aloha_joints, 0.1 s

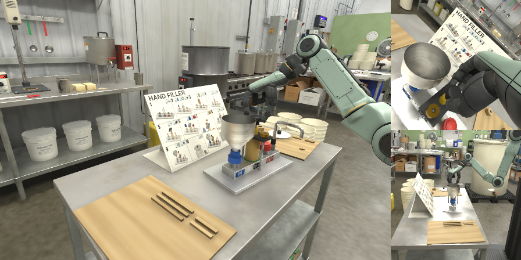R joints 16 6 122 23 -96 -26, 550 -29 212, 1 5 -100, 94 35 3, 29, tips 20 31 148, 31 79 150, 7 79 150, -13 52 67. Torso joints 788. Base. Camera 121 613 437, 71 -60 -36, -64 -77 3
[0.274, 0.113, 2.138, 0.406, -1.684, -0.451, 0.25, 0.020, 0.031, 0.148, 0.031, 0.079, 0.150, 0.007, 0.079, 0.150, -0.013, 0.052, 0.067, 0.788, 0.000, 0.000, 0.000]

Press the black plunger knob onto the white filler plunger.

[0.275, 0.109, 2.141, 0.408, -1.682, -0.452, 0.26, 0.020, 0.031, 0.148, 0.031, 0.080, 0.150, 0.007, 0.080, 0.150, -0.013, 0.051, 0.068, 0.788, 0.000, 0.000, 0.000]
